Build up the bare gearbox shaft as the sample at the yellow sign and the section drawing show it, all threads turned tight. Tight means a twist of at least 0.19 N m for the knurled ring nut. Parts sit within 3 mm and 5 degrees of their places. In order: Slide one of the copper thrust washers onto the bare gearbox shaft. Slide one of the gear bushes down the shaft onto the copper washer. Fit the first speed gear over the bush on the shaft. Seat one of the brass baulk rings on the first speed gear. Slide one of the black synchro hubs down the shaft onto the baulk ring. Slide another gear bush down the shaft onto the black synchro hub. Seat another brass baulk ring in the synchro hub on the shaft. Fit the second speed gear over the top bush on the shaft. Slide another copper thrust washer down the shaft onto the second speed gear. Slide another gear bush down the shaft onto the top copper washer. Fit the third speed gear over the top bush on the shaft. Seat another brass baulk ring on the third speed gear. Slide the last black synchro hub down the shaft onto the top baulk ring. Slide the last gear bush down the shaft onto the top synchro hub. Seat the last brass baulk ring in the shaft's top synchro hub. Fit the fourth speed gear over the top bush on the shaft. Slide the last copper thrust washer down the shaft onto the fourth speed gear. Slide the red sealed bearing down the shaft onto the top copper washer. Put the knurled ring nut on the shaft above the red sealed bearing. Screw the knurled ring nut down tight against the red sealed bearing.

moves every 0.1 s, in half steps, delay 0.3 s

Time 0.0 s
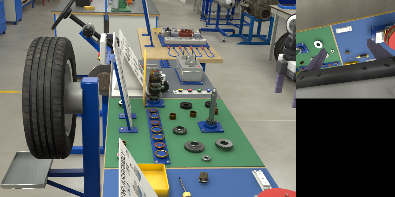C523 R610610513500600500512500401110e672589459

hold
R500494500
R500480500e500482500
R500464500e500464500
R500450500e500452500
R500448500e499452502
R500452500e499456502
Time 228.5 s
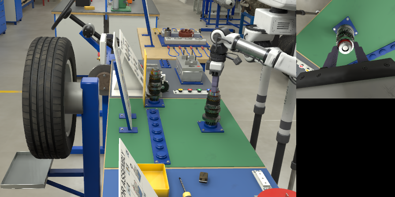C523 R576644617500600500470500404042e653608577

R500500500500396500500e525414517
R500500500500390500500e524410521
R500500500500390500500
R500500500500390500500
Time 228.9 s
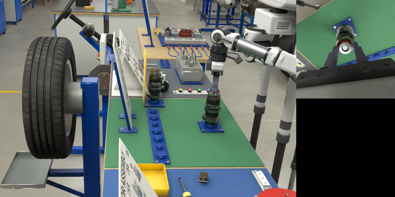C523 R576644617500600500496500400041e654605578

R500500500500388500500e508464512
R500498500500388500500
R500498500500390500500
R500500500500390500500
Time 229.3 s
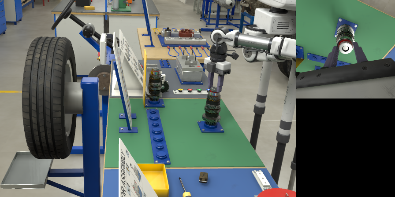C523 R576644617501600499575499434041e658588582

R500500500502390501500e508476512
R500500500500390500500e505504498
R500500500500390500500e503504499
R500500500500390500500e501506498
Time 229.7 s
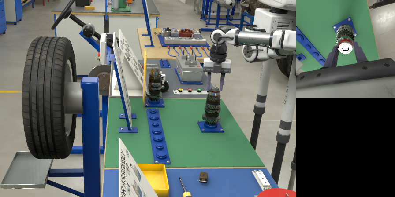C523 R576644617501600500600499496041e659581584

R500500500500388500500e501496503
R500500500500388500500e501504498
R500500500500390500500e503494503
R500500500500390500500e500504500
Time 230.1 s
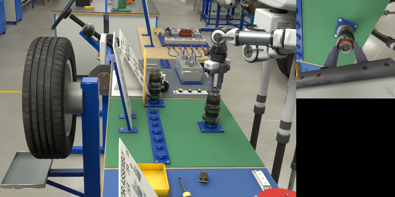C523 R576644617500600500573499568041e660581585

R500500500498390499500e501494503
R500500500500390500500e501506498
R500500500500390500500e503492503
R500500500500388500500e498502499
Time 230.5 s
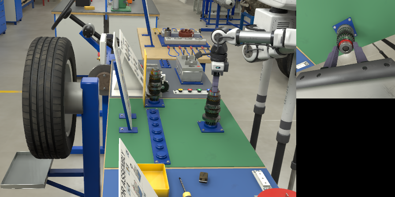C523 R576644617500600501493499600041e660580585

R500500500498388499500e499504497
R500500500500390500500e499508497
R500500500500408500500
R500500500500430500500e499494502
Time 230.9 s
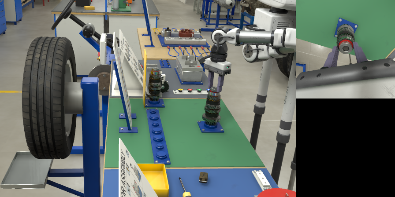C523 R576643617500600500424500565041e660581585

R500500500500458500500
R500500500
hold
R500500500500500500485
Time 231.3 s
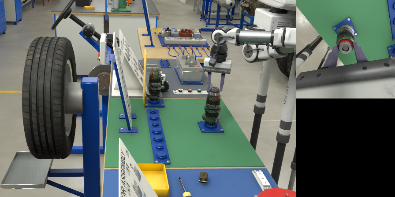C523 R576643617500600500401500515041e660579585

hold
hold
hold
hold
R500500500
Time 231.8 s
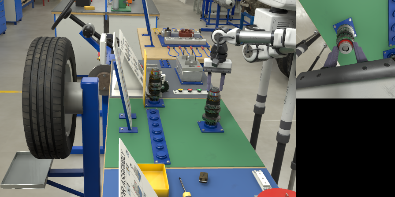C523 R576644617499600500400499507041e660580585

R500500500500504500500
R500500500500536500492e496524490
R500500500500580500500
R500500500500606500500
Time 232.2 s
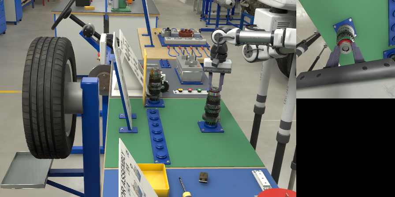C523 R576644617500600500400500508032e660580585

R500500500500614500500
R500500500500614500500
R500500500500614500500
R500500500500614500500
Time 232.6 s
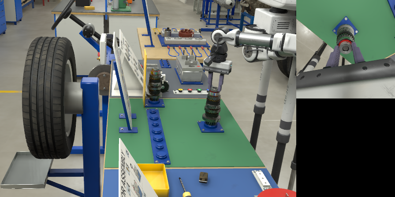C523 R576644617500600500414500551032e659587582

R500500500500614500500e491538490
R500500500500614500500e497512497
R501500498500614500500
R501500498500614500500e504498500
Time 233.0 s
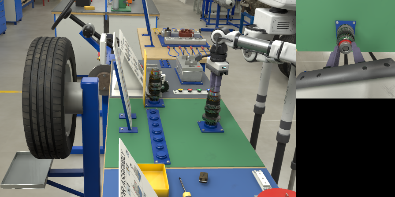C523 R576644617500600500478500598032e656597579

R501500498500614500500e498504499
R501500498500614500500e504492502
R501500498500614500500e500502500
R501500498500614500500e506490502
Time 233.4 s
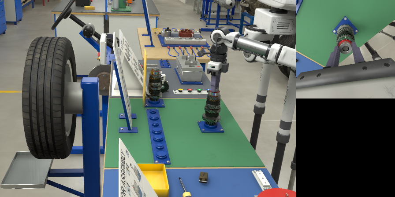C523 R576644617500600500556500583032e656600579

R501500498500614500500e502496501
R501500498500614500500e500500500
R499500497500614500500e503500499
R499500497500614500500e499508497
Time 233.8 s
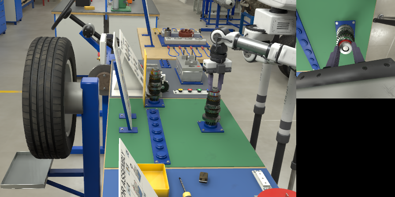C523 R576644617500600500599500517032e656599579

R499500497500612500500e502496501
R499500497500596500500e502496501
R499500497500574500500
R499500497500554500500
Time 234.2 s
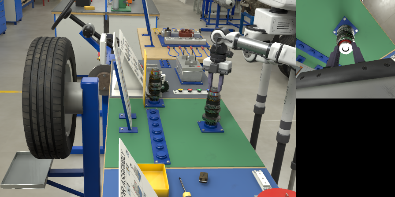C523 R576644617501600500580500440032e656599579

R499500497500540500500e503500499
R498500499499536502500e508476506
R498500499499534502500
R498500499500524500500
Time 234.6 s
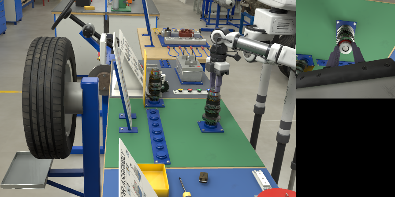C523 R576644617501600500533500405032e655600578

hold
R501500498500504500500
hold
hold
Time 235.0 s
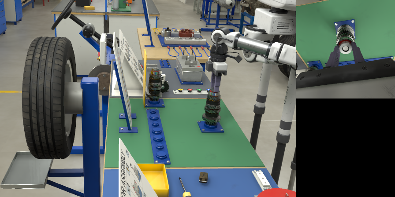C523 R576644617500600500515500401032e656598579

R500500500500502500518
hold
hold
hold
R500500500500500500500
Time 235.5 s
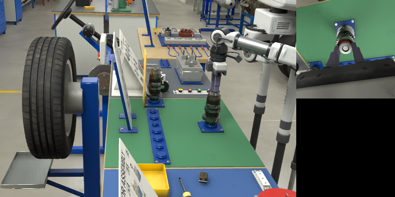C523 R576644617500600500514500401032e656599579

hold
R500498500
R500482500e501484503
R500462500
R498434499
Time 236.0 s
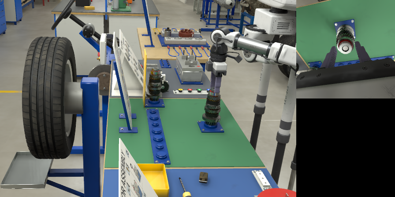C523 R576644617500600500514500401050e656599579

R498414499
R500408500
R500418500e496456509
R501436498
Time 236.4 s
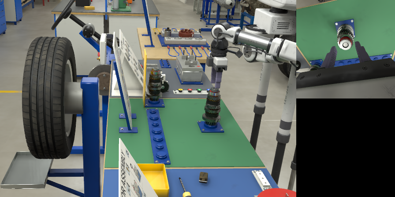C523 R576634617500600500514500401050e655592580

R501456498
R500476500
hold
hold
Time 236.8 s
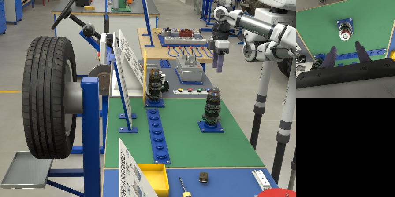C523 R576619617500600500513500401050e654586581

R500500500
hold
hold
hold
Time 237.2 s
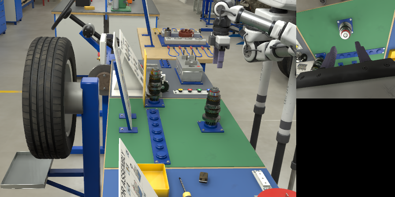C523 R576616617500600500514500401050e654584581

hold
hold
hold
hold
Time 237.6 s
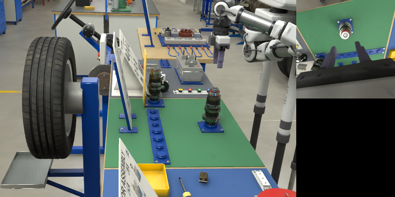C523 R576616617500600500514500401050e654584581

hold
hold
hold
hold
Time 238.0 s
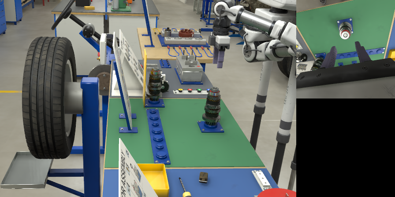C523 R576616617500600500514500401050e654584581

done
